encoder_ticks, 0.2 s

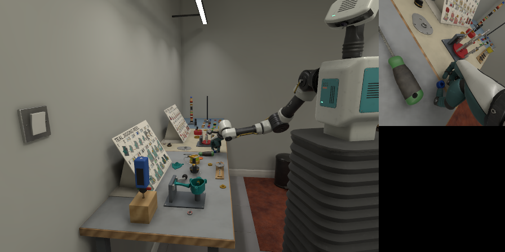R joints 0 43 77 7 -68 77, 370 -623 806, 0 0 -100, 25 -97 0, 17, tips 17 24 107, 17 69 107, 6 43 74, -10 40 66, -21 39 60. Torso joints 390. Base. Camera 709 772 1300, -11 -97 -21, -99 12 -2
2052,2538,2929,2128,1270,2923,17,17,24,107,17,69,107,6,43,74,-10,40,66,-21,39,60,390,0,0,2048

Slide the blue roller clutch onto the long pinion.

2051,2538,2930,2128,1270,2923,10,17,29,106,17,64,107,6,44,73,-10,40,66,-21,39,60,390,0,0,2048
